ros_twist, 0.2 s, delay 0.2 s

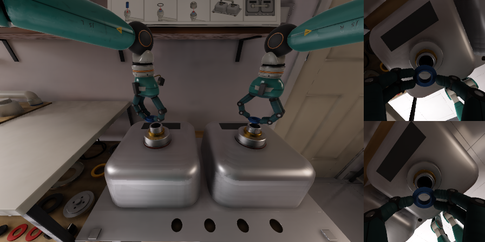R 572 -258 58, -1 -1 -100, -70 -71 1, 35, tips 0 -28 130, 12 24 131, -12 24 131. L 573 110 61, 1 0 -100, -57 -82 -1, 35, tips 0 28 130, 12 -24 131, -12 -23 131. Base. Head 0 30. Camera 198 1 269, 87 0 -50, 0 -100 0

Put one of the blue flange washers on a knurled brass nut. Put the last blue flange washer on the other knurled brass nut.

right_twist: {linear: {x: 0.002, y: -0.003, z: -0.051}, angular: {x: 0.01, y: -0.02, z: 0.00}}
right_gripper: {position: 0.020}
right_thumb: {thumb_x: 0.000, thumb_y: 0.000, thumb_z: 0.000}
right_index: {index_x: 0.000, index_y: 0.000, index_z: 0.000}
right_middle: {middle_x: 0.000, middle_y: 0.000, middle_z: 0.000}
left_twist: {linear: {x: 0.001, y: -0.006, z: -0.058}, angular: {x: 0.00, y: 0.00, z: 0.00}}
left_gripper: {position: 0.020}
left_thumb: {thumb_x: 0.000, thumb_y: 0.000, thumb_z: 0.000}
left_index: {index_x: 0.000, index_y: 0.000, index_z: 0.000}
left_middle: {middle_x: 0.000, middle_y: 0.000, middle_z: 0.000}
cmd_vel: {linear: {x: 0.000, y: 0.000}, angular: {z: 0.00}}
head: {pan: 0.00, tilt: 0.00}
